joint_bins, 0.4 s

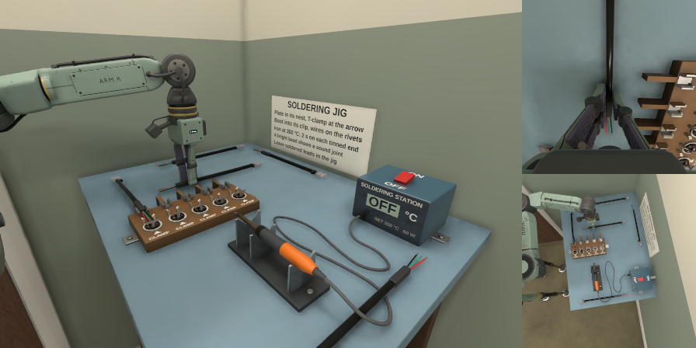R joints -88 101 78 111 -104 -97 -23, 609 228 23, 0 0 -100, -4 -100 0, 10. Torso joints 524. Base. Camera 325 -343 283, 62 68 -38, 74 -68 0

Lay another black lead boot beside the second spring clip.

116 145 107 138 102 121 95 0 127 128 128 128
